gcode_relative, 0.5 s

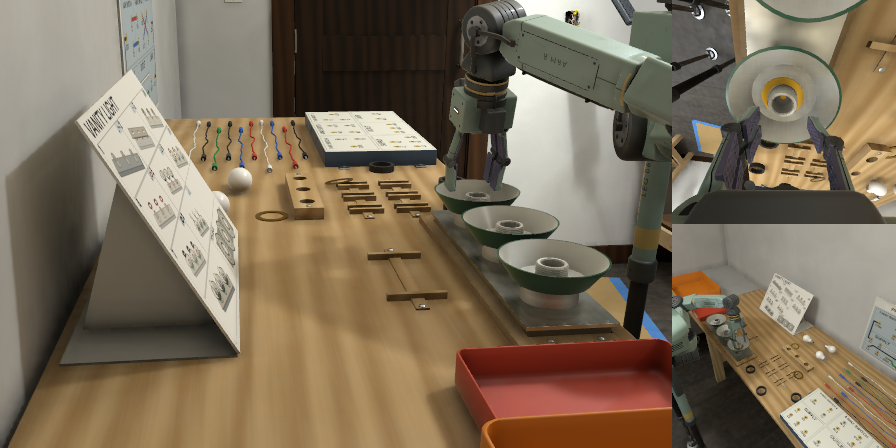R 520 -41 948, -5 -26 -96, 100 1 -5, 60. Base. Camera 1029 1040 1253, -24 -92 -31, -97 25 1

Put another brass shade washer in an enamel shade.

G91 G1 X40.9 Y-109.4 Z23.9 A8.8 B2.1 C9.1 S62.5
